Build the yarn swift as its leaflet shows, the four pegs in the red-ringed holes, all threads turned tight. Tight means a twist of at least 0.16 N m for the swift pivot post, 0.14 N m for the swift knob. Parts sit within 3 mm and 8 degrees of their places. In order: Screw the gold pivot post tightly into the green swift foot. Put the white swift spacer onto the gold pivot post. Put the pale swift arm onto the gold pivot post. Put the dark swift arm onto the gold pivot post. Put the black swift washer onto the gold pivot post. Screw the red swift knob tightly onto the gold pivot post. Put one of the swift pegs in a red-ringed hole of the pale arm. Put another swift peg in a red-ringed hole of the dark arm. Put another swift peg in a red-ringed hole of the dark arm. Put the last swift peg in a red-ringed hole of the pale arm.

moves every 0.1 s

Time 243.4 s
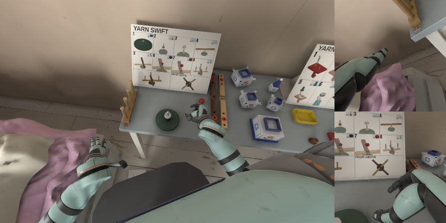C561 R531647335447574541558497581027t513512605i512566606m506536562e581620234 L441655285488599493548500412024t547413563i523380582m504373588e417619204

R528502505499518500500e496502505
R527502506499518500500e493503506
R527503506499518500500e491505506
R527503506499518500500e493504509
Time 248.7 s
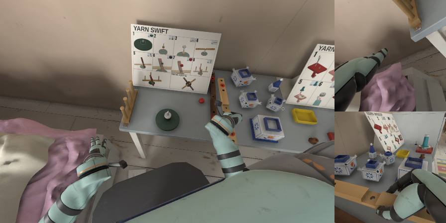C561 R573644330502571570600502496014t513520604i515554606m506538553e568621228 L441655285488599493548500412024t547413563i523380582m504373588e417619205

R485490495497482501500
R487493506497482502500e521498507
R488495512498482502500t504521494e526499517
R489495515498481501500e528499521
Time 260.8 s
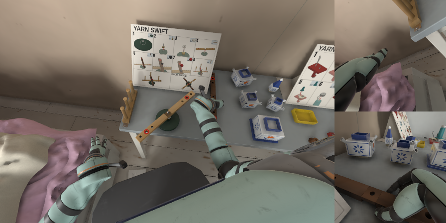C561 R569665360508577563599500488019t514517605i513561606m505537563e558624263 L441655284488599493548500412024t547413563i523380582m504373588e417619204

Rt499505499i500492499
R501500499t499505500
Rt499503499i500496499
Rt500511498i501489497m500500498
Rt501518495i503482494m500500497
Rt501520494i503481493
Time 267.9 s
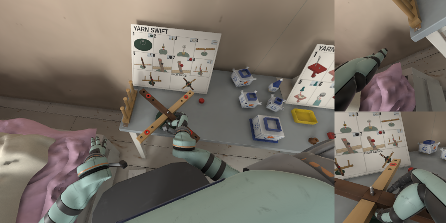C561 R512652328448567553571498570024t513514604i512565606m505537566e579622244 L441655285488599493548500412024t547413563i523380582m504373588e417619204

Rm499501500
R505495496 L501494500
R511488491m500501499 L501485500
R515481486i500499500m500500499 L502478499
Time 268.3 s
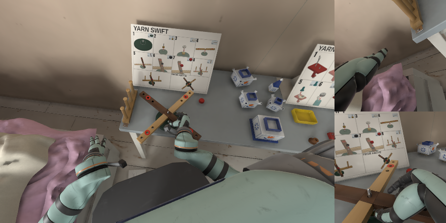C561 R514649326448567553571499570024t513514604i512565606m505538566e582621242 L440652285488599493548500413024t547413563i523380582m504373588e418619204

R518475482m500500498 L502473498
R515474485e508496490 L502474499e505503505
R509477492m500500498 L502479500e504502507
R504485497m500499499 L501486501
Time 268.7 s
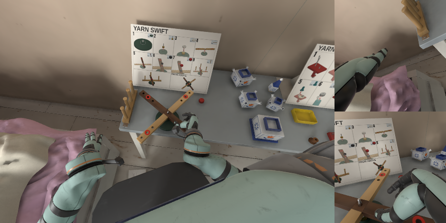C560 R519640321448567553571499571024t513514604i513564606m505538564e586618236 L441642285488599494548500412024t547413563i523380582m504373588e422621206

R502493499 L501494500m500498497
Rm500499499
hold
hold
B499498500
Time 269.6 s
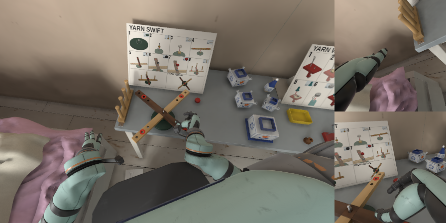C561 R521637321449567553571498570023t513514604i513564606m505536562e589618235 L442640285488599493548500412024t547413563i523380582m504374589e425621206

B479456499
B476449499
B474445500
B472443500
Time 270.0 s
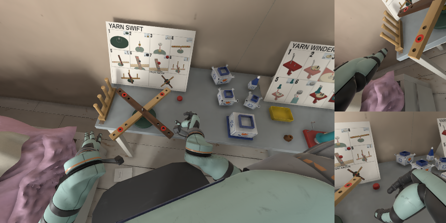C561 R520637320449567553571498570023t513514604i513564606m505536562e587618235 L441640284488599493548500412024t547413563i523380582m504374589e424621206

B472442499
B473442499
B474445499
B476450500
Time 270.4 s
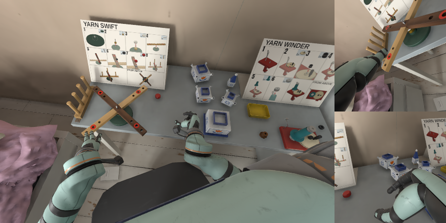C561 R519637320448567553571499570023t513514604i513564606m505536562e585618234 L440640284487599493548500412024t547413563i523380582m504374589e422621205

B478454501
B482462500
B486472499
B491482499
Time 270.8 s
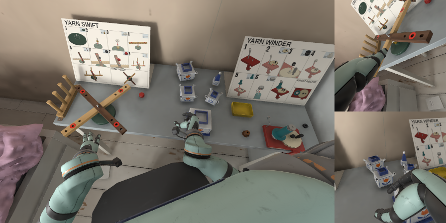C561 R518637319448567553571499570023t513514604i513564606m505536562e584618233 L439639283487599493548500413024t547413563i523380582m504374589e420621202

B496491500
hold
hold
hold
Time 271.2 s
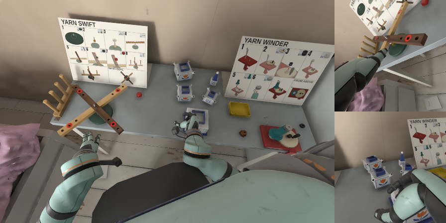C561 R519637319448567553571499570023t513514604i513564606m505536562e585618233 L439640283488599493548500413024t547413563i523380582m504374589e421621202

hold
hold
hold
hold
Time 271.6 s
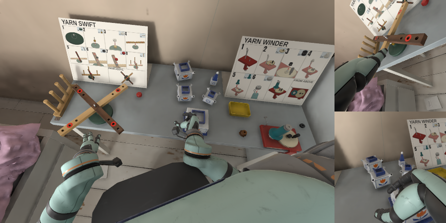C561 R519637319448567553571499570023t513514604i513564606m505536562e584618233 L439640283488599493548500412024t547413563i523380582m504374589e420621202

hold
hold
hold
Rt500499500i500502500
Rt500493501i500509501
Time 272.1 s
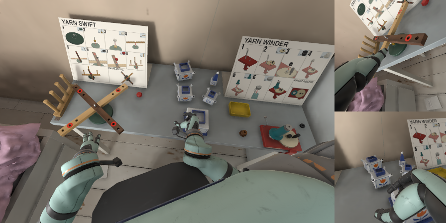C561 R519637319448567553571499570025t513514605i513565606m505536562e585618233 L439640283488599493548500412024t547413563i523380582m504374589e421621202

Rt500484501i500517500
Rt500479499i500520498
Rt500482497i500516497
Rt500490498
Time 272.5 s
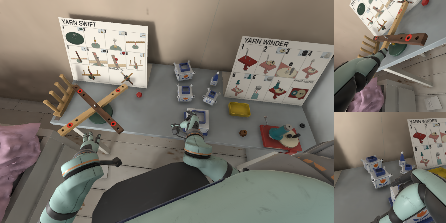C561 R519637319448567553571499570054t513494604i512586605m505536562e585618233 L439640283488599493548500412024t547413563i523380582m504374589e421621202

Rt500495499
hold
hold
R512500503497501498500t500501500i500496501
R526501509493501495500t500506502i500489498
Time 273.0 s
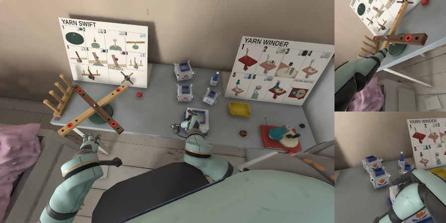C561 R519637319449568553571499570061t513489603i512589604m505536562e585618233 L439640283488599493548500412024t547413563i523380582m504374589e421621202

R537502513489502492500t500510499i500484490e506500515
R544502516487503490500t500513495i500486487e506501519
R548502518487503490500t500512489i501490490e505501520
R550502518486503490500t500510488i501491496e504501521
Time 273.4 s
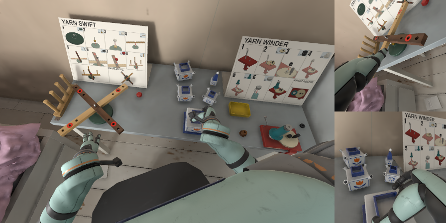C561 R540638326461583540574503568036t513504599i513569592m505536562e590616237 L439640283488599493548500412024t547413563i523380582m504374589e421621202

R552502515487503491500t501510491i501497499e507499521
R553501511488503492500t500506497e512496519
R554501508490503494500t500501500i501496499e517492515
R554501505492502496500t500501499i500498500e521488510
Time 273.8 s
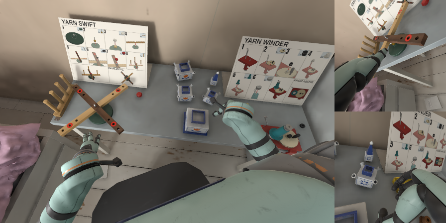C561 R561639331471592526576506564026t513513592i514565592m505536562e598613241 L439640282488599493548500412024t547413563i523380582m504374589e421621202

R554501501492502498500t500503498i500497499e523485507
R554501500493502499500t501509497i501494498m500500498e523482506
R555500500493501498500t500502499i500500501m501500500e523481506
R555501500493501498500t500503500i500497500m500500499e521482507
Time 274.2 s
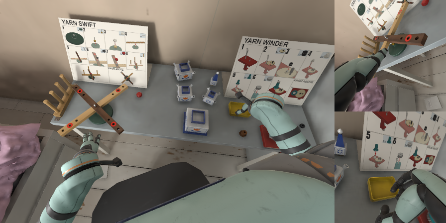C561 R585640332474595515578512562018t514518590i514559590m505536561e610604240 L439640283488599493548500412024t547413563i523380582m504374589e420621202

R554502500493502497500t500498501i499503501m500500501e518483509
R554502499493502496500
R554504498492503494500
R553506498491503492500
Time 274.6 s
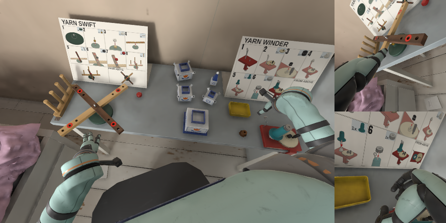C561 R613641332480598503581515557020t514516590i514562591m505536562e617595241 L439640283488599493548500412024t547413563i523380582m504374589e420621202

R552507499491502491500i500501500
R552507499491502490500
R552507498492502490500
R552508496495501491500
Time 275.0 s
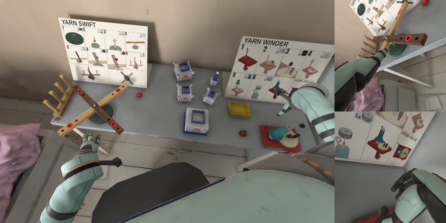C561 R637644331492599489584512553021t514516590i514563591m505536562e621590246 L439640283488599493548500412024t547413563i523380582m504374589e420621202

R552508493499500492500
R552508491502498494500
R552509490506497496500
R550511489509496497500
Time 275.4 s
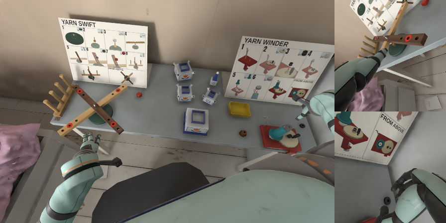C561 R661648328500600491584505555021t514516590i514563591m505536562e623586246 L439640282488599493548500412024t547413563i523380582m504374589e420621202

R542517489509496497500
R532523492507496498500
R518526495504497499500
R506523498502499499500
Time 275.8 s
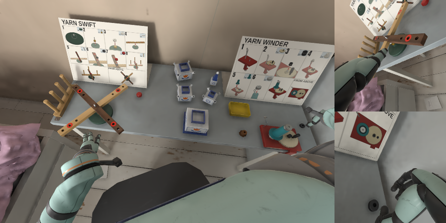C561 R675657325502600501581498559021t514516590i514563591m505536562e622588248 L439640283488599493548500412024t547413563i523380582m504374589e420621202

R500514499
hold
hold
R499500498
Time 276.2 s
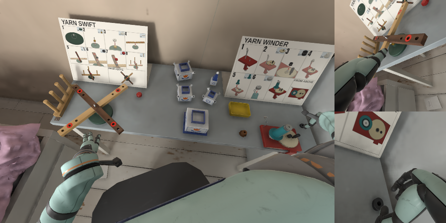C561 R676661325502600502581497559021t514516590i514563591m505536562e621589250 L439640283488599493548500412024t547413563i523380582m504374589e420621202

hold
hold
R499500499
R498500498
hold
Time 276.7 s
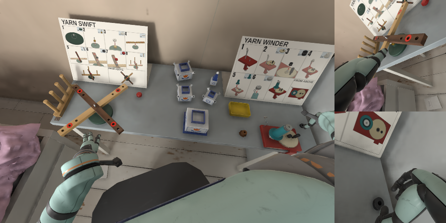C561 R675661325502600502581497559021t514516590i514563591m505536562e621590249 L439640283488599493548500412024t547413563i523380582m504374589e420621202

hold
hold
R501509498
R502518498
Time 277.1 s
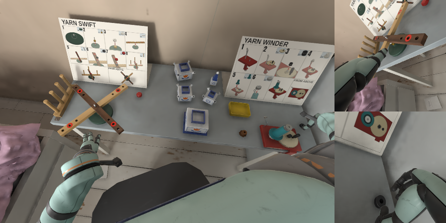C561 R676664325502600502581497559021t514516590i514563591m505536562e621590250 L439640283488599493548500412024t547413563i523380582m504374589e420621202

R501518499501500499500
R500515499
R499508499
R499502499500500500500
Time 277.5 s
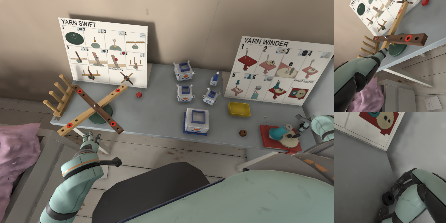C561 R676669325503600502581496559021t513516590i514563591m505536562e619593254 L439640283488599493548500412024t547413563i523380582m504374589e420621202

hold
Rt500502500i500497500
Rt501505500i501495500
hold
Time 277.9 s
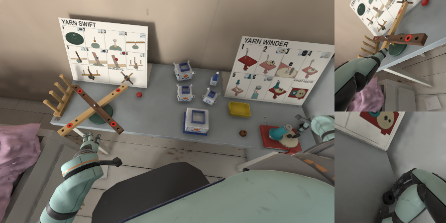C561 R676669325503600502581496559017t514519590i514559591m505536562e619593254 L439640283488599493548500412024t547413563i523380582m504374589e420621202

Ri501495500
Ri500495500
Ri500495500
Rt500502500i500495500
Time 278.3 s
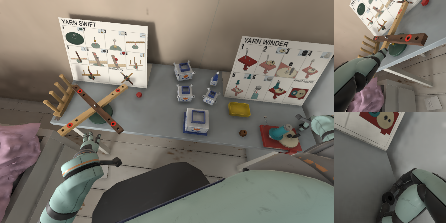C561 R676669325503600502581496559012t514521590i515554592m505536562e619593254 L439640283488599493548500412024t547413563i523380582m504374589e420621202

Rt500499500i500499500
Rt500502500i500498499m500500499
Rt500502499m500500497
Rt500504499i500496498
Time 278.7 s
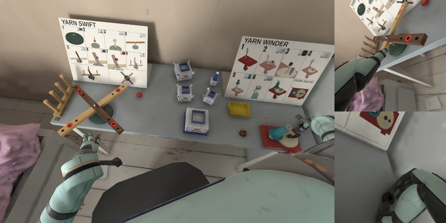C561 R676669325503600502581496559010t514522590i515554591m505536560e619593254 L439640283488599493548500412024t547413563i523380582m504374589e420621202

Rm500500497
Ri501496499m500500497
hold
Rm500500497
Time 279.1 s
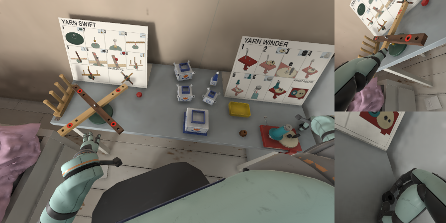C561 R676669325503600502581496559010t514523590i515554592m505537557e619593254 L439640283488599493548500412024t547413563i523380582m504374589e420621202

R500499499
R500496499
R500493499i500495498m500501499
R500490499
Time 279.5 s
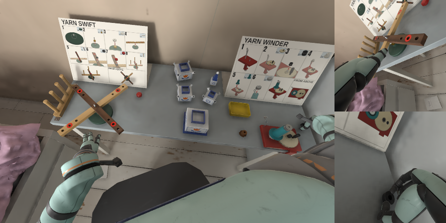C561 R676667325503600502581496559010t514523590i515554592m505537555e619593253 L439640283488599493548500412024t547413563i523380582m504374589e420621202

R499488498
R499483498
R500476499
R500468499e511483494
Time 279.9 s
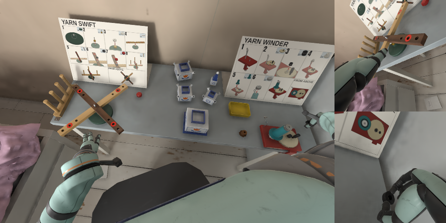C561 R676658325503600502581496559010t514523590i515554592m505537555e621589249 L439640283488599493548500413024t547413563i523380582m504374589e420621202

R499461499e512479492
R499460498
R500462498
R500470499
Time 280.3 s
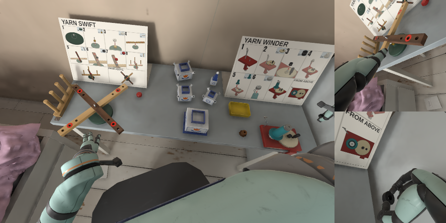C561 R676641325503600502581496559010t514523590i515554592m505537555e627580243 L439640283488599493548500413024t547413563i523380582m504374589e420621202

R500479499
R500489498
R499497499
hold
hold
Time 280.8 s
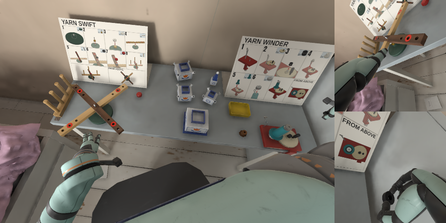C561 R676637325503600502581496559010t514523590i515554592m505537555e628577241 L439640283488599493548500412024t547413563i523380582m504374589e420621202

hold
B502505500
B507514500
B512524500
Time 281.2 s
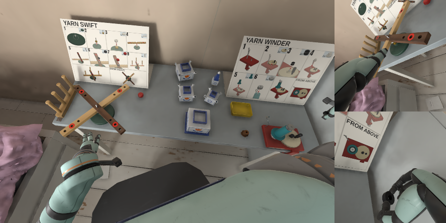C561 R675638325502600502581497559010t514523590i515554592m505537555e626577242 L438639283487599493548500413024t547413563i523380582m504374589e418621202

R495496499 B516533501
B520541501
B523548500
B525553500
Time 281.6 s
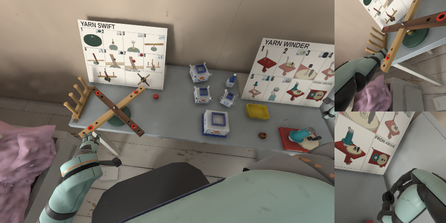C561 R676637325503600502581496559010t514523590i515554592m505537555e631577241 L439640283488599493548500413024t547413563i523380582m504374589e423621202

B527556501
B528558501
B528558501
B527556501
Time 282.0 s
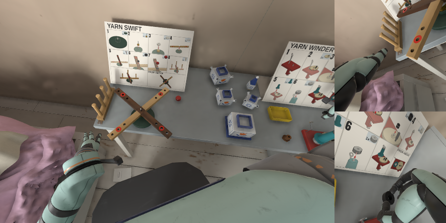C561 R677637327503600502581496559010t514523590i515554592m505537555e633577244 L440640284488599493548500413024t547413563i523380582m504374589e427621205

B525553501
B522547501
B519540500
B516532500
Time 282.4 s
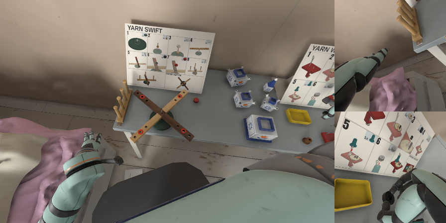C561 R678637326504600502581496559010t514523590i515554592m505537555e630577245 L441640284488599493548500412024t547413563i523380582m504374589e424621205

B511523501
B506513500
hold
hold
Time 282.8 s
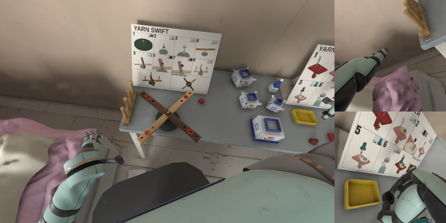C561 R678637326503600502581496559010t514523590i515554592m505537555e630577245 L441640284488599493548500412024t547413563i523380582m504374589e424621205

hold
hold
hold
R488500500500497500500
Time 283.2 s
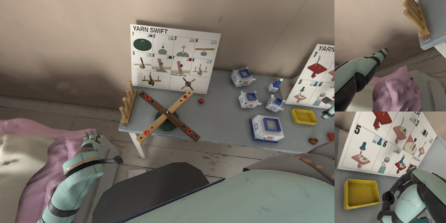C561 R676637327503600502580496560010t514523590i515554592m505537555e629577245 L440640284488599493548500413024t547413563i523380582m504374589e423621205

R476501500500494500500
R465501500500492500500
R456501501500490501500
R451501502500489501500
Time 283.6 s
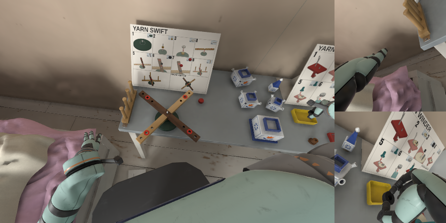C561 R658637327504600503572496570010t514523590i515554592m505537555e628578239 L440640284488599493548500413024t547413563i523380582m504374589e422621206

R449502501500489501500
R448502501500488501500
R448501501500488501500
R448501501500488501500
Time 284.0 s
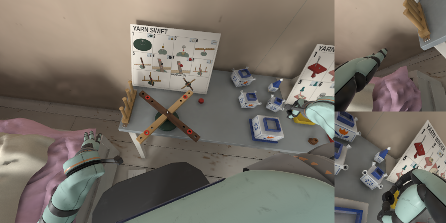C561 R638637328504600503560495580010t514523590i515554592m505537555e626581234 L440640284488599493548500413024t547413563i523380582m504374589e423621206

R448501502500488501500
R448501502500488501500
R448501501499488501500e498508510
R448501501499488501500
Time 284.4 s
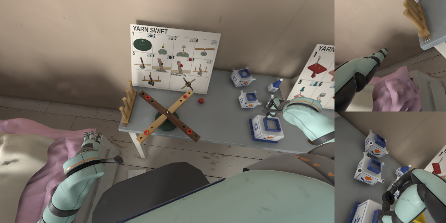C561 R611638329503600503543496590010t514523590i515554592m505537555e624585235 L440640284488599493548500413024t547413563i523380582m504374589e423621206

R448501501500488501500
R448501501500488502500
R449501502500488501500
R448501502500488501500
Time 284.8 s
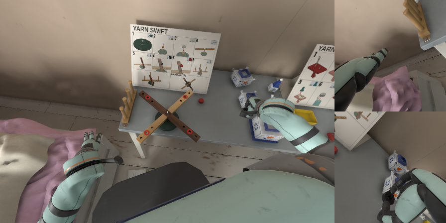C561 R587638330502600504526496597010t514523590i515554592m505537555e621591240 L440640284488599493548500413024t547413563i523380582m504374589e423621206

R448500501500488501500
R449500501499488501500e486520528
R449501501499488501500e483521531
R449501501500488501500e478523530
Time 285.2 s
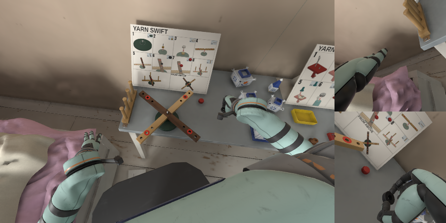C561 R564638331501600504508496600010t514523590i515554592m505537555e616599250 L440640284488599493548500413024t547413563i523380582m504374589e423621206

R449500501500488501500e474524530
R449500501500489501500e471523531
R449500501500489501500
R449500502500488501500
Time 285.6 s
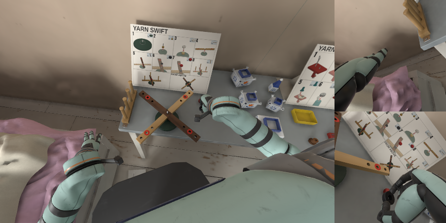C561 R543638332501600504493496600010t514523590i515554592m505537555e605608261 L440640284488599493548500413024t547413563i523380582m504374589e423621205

R449500502499488501500
R449500501499488501500
R450500501500488501500
R453501501500489501500e465507527
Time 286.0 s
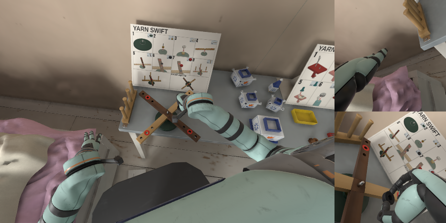C561 R517639333500600503472497596010t514523590i515554592m505537555e590615272 L440640284488599493548500413024t547413563i523380582m504374589e423621205

R459503500500491501500e469504524
R474509500500494501500
R489515500500497501500
R498510500
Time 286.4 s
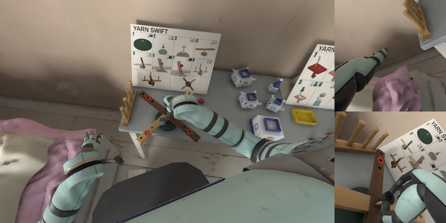C561 R506643334499600503465497594010t514523590i515554592m505537555e583616278 L441640284488599493548500413024t547413563i523380582m504374589e423621205

R501503499
hold
hold
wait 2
R503499500
